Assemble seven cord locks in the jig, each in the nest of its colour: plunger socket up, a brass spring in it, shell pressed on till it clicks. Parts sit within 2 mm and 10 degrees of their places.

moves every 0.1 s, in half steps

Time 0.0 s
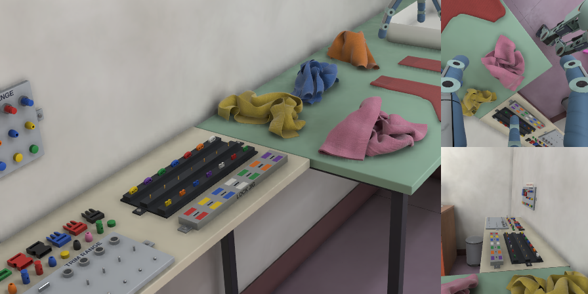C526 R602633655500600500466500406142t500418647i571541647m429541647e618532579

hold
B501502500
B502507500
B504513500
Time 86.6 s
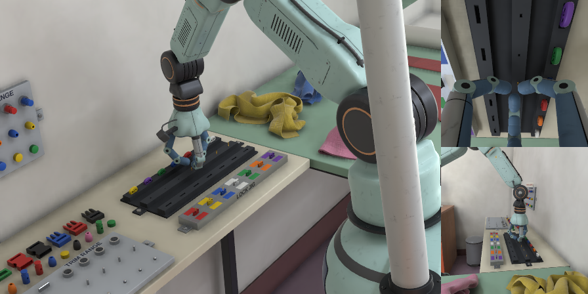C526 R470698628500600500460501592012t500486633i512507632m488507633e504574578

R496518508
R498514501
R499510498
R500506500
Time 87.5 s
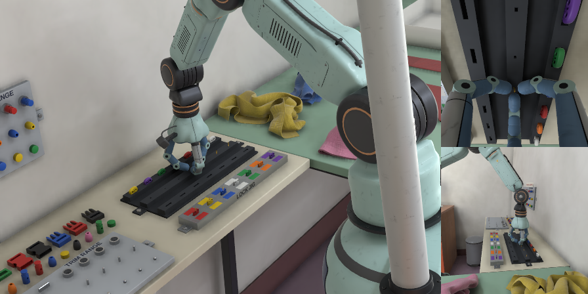C526 R469702629500600500460500592012t500486632i512507632m488507633e504577580

hold
Rt500505500i496497500m504498500
Rt500505500i496497500m504497500
Rt500505500i496498500m504497500
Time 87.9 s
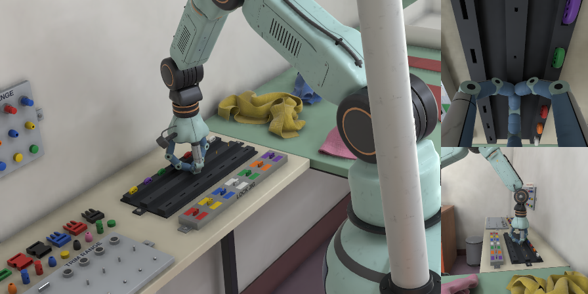C526 R469702629500600500460500592000t500493633i508504633m493504633e504576580

Rt500500499i499500500m502499500
Rt500503497i495497496m505498496
Rt500506494i491495491m509495491
Rt500509493i488493489m511493489
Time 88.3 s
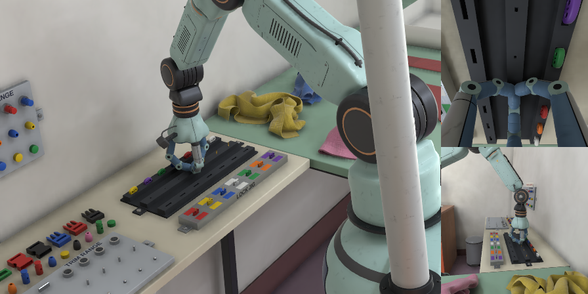C526 R469702629500600500460500592000t500493631i507504632m494503632e504576580

Rm511494491
Rt500508495
hold
hold
R500498500
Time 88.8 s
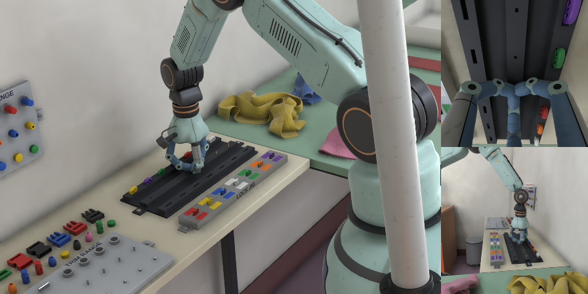C526 R469702629500600500460500592000t500494631i507504632m494503632e503576580

R500496500
R500492500
R500486500
R502480499i488493490m512494491
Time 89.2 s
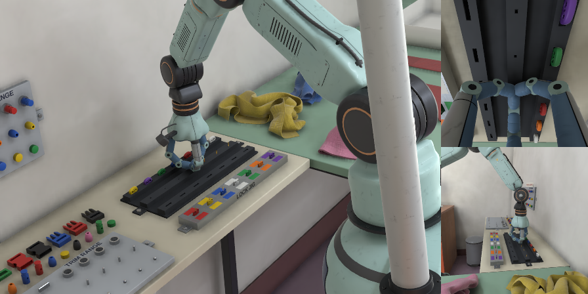C526 R469700629500600500460500592000t500494631i507504632m494503632e504575579

R507478496
R519480486
R534486475
R553492460m512494490
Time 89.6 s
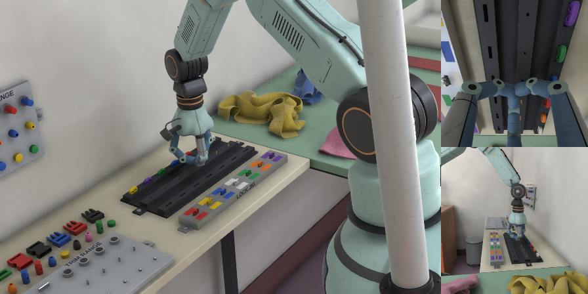C526 R474696626500600500460500592000t500494631i507504632m494503632e506569577

R566498450
R571502444
R571504446
R558504457
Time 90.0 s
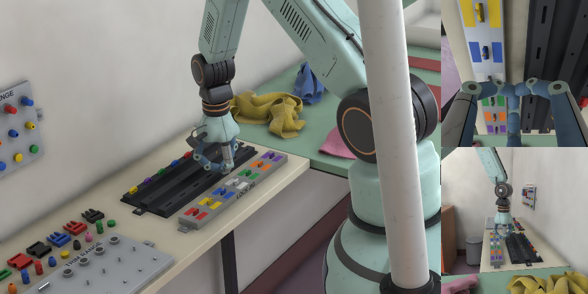C526 R489696615500600501460499592000t500494631i507504632m494503632e512560573

R540506468t500508494
R524506482
R510504493
hold
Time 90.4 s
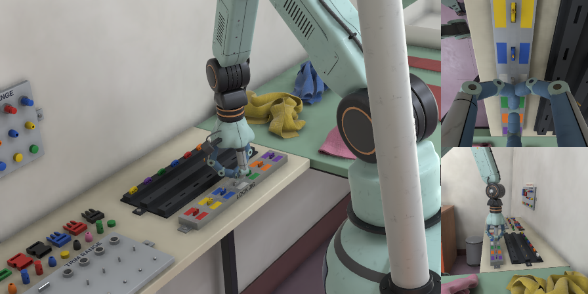C526 R495697610500600500460500592000t500494631i507504632m494503632e514558572

hold
hold
R502502499
R504502499
R504502499
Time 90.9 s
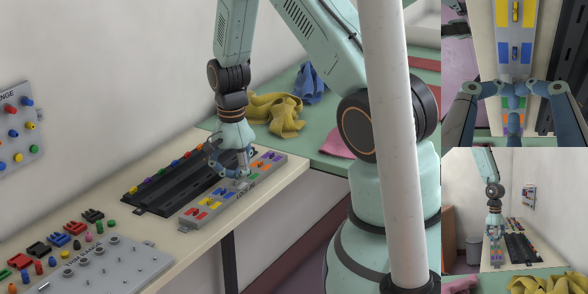C526 R496697610500600500460500592000t500494631i507504632m494503632e514558572

R501504497
hold
R500504500
R501506502
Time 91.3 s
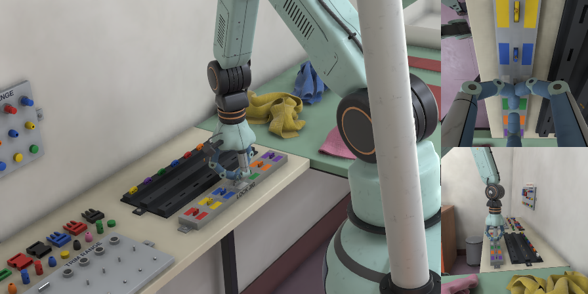C526 R496698610500600500460500592000t500494631i507504632m494503632e514559573

hold
R500502500
hold
hold
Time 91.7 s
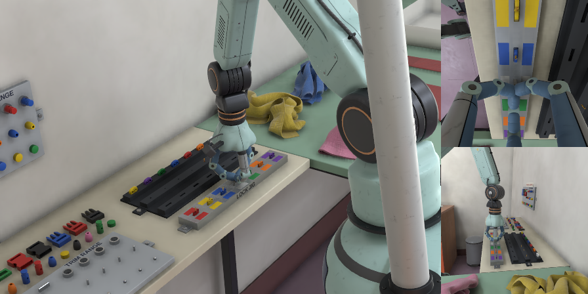C526 R496699610500600500460500592000t500494631i507504632m494503632e513559573

hold
hold
Rt500504497i493496495m506497495
Rt500499500i499500500m501500500
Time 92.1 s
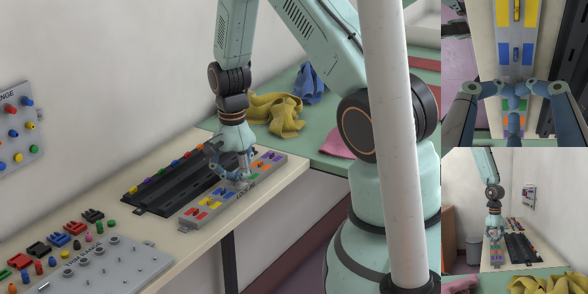C526 R496699610500600500460500592000t500494631i507504632m494503632e513559573

Rt500498500i502501500m498501500
Rt500496500i504502500m496502500
Rt500494500i505503500m495503500
Rt500494500i505503500m495503500
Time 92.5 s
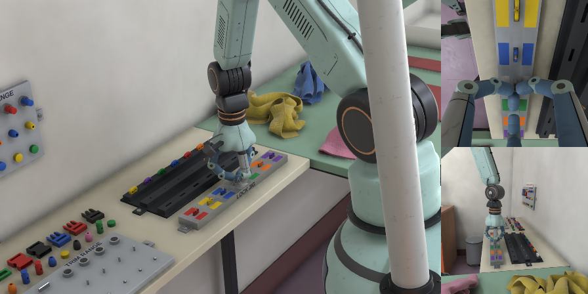C526 R496699610500600500460500592007t500489632i511506632m490505632e513559573

Ri502502500m497503500
Rt500498501m499502500
hold
hold
R500498500
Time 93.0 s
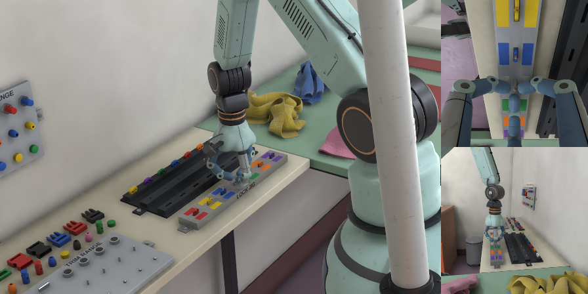C526 R496699610500600500460500592013t500486633i512507632m488507632e513559573

R500492500
R500486500
R499484503
R492486513
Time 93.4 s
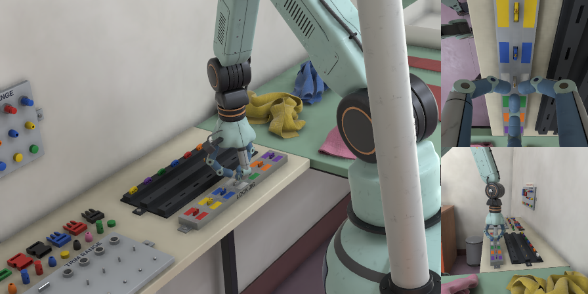C526 R496696610500600500460500592013t500486633i512507632m488507632e514558572

R482488529
R471494547
R460498565
R451502576
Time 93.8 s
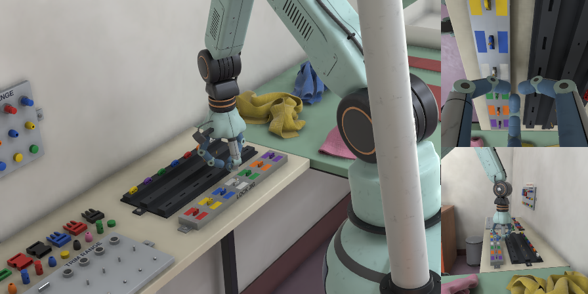C526 R489695620500600500460500592013t500486633i512507632m488507632e513561575

R446504582
R452508574
R462512560
R473518542
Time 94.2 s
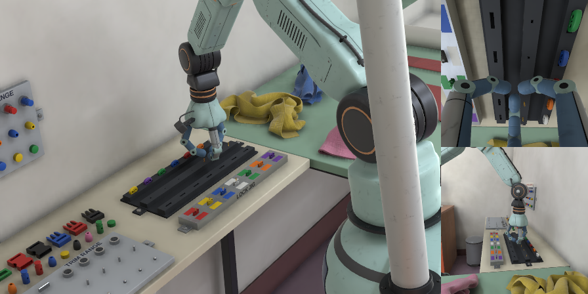C526 R479696636500600500460501592013t500486633i512507632m488507632e509573582

R484522524
R493522511
R499518503
R500512500
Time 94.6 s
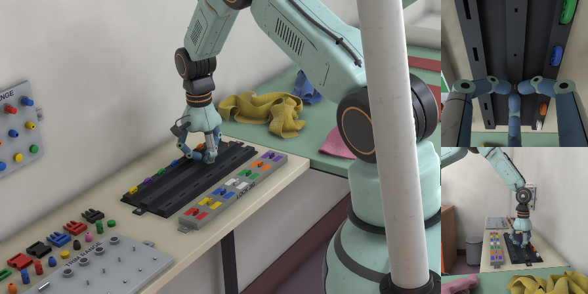C526 R477701639500600500460500592013t500486633i512507632m488507632e508578584

R500508500
R500504500
hold
hold
Rt500505500i496497500m504498500
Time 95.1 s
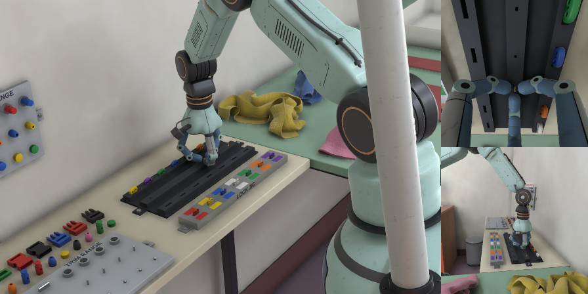C526 R477702639500600500460500592013t500486633i512507632m488507632e508579585

hold
Rt500505500m504498500
Rt500505500i496498500m504498500
Rt500505500i496498500m504498500
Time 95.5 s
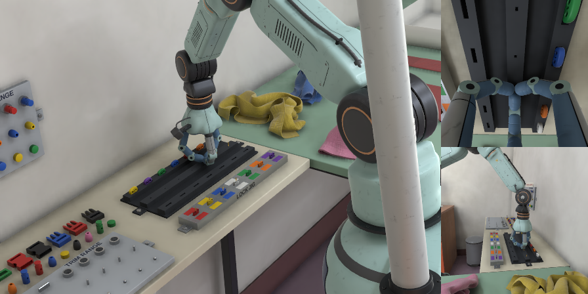C526 R477702639500600500460500592003t500491633i508505632m492505632e508579585

Rt500505500i496498500m504497500
Rt500502498i498499498m502498498
Rt500505496i493496494m505496495
Rt500508493i489493490m509495491
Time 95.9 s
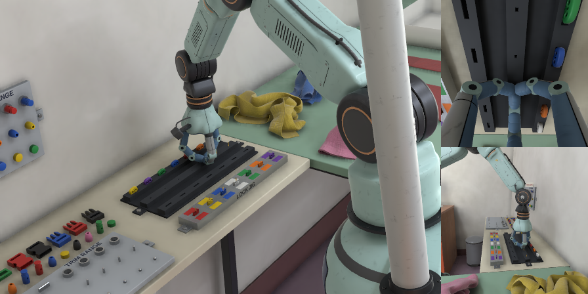C526 R477702639500600500460500592000t500493633i507505633m494503632e508579585

Rt500506495i491494492m507496494
Rt500507495i490493492m508496494
Ri491494493
hold
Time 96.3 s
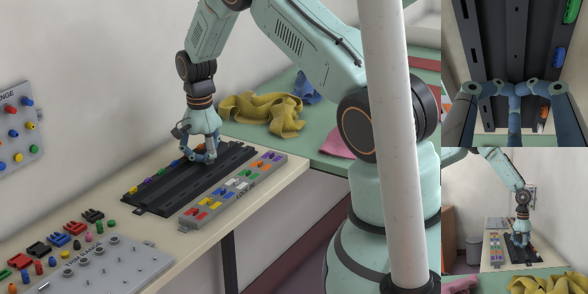C526 R477702639500600500460500592000t500494633i507505633m495503632e508579585

hold
R500498500
R500494500
R500492500
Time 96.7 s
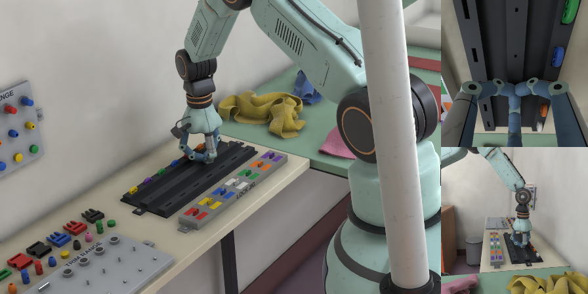C526 R477701639500600500460500592000t500494633i507505633m495504632e508578585

R500488500
R501482497
R506478494
R519480486
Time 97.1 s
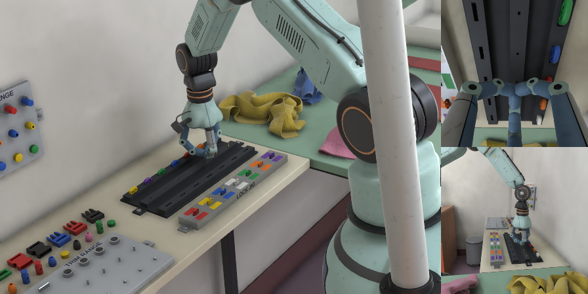C526 R478697638500600500460500592000t500494633i507505633m495504632e509575583

R534486475
R551494461
R566498450i490494492
R573500446
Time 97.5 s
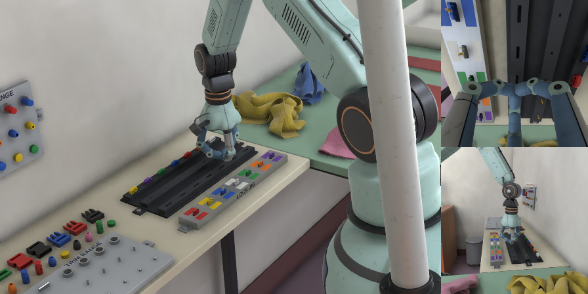C526 R490696629500600500460499592000t500494633i507505633m495504632e513567580

R571502446m507496495
R558506457
R542506468
R524506482i490493492
